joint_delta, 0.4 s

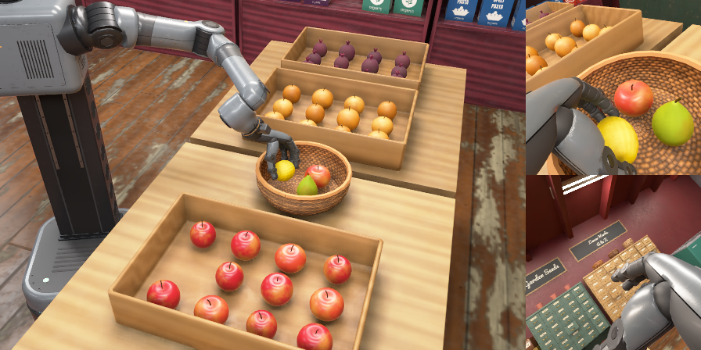R joints 37 59 -44 95 10 30 131, 619 -86 352, -11 99 -1, 92 10 39, 96, tips 17 -13 122, 29 106 124, 6 107 125, -18 107 121. L joints -33 69 29 97 -144 89 -54, 332 677 76, 31 19 -93, 65 -76 6, 62, tips 17 -8 124, 27 -84 125, 6 -88 125, -15 -79 121. Torso joints 580. Camera 1439 481 917, -79 10 -61, 12 99 1

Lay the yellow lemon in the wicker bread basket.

L552502431452495497504485t501489500i500504500m500505500r500500500
